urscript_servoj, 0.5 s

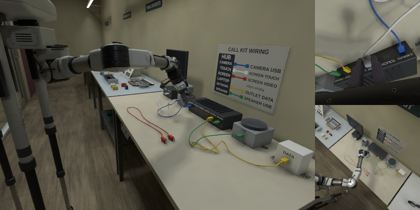R joints 47 103 -99 95 81 -65 57, 874 -15 109, 43 -4 -90, 9 100 0, 16. Torso joints 608. Base. Camera 488 -894 425, 23 91 -34, 97 -24 2
servoj([0.8275, 1.7920, -1.7221, 1.6526, 1.4091, -1.1398, 0.9950])
rq_move(218)
set_torso([0.608])
set_base([0.000, 0.000, 0.0000])

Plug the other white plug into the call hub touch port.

servoj([0.8041, 1.7158, -1.7167, 1.4988, 1.4720, -1.0430, 0.5954])
rq_move(255)
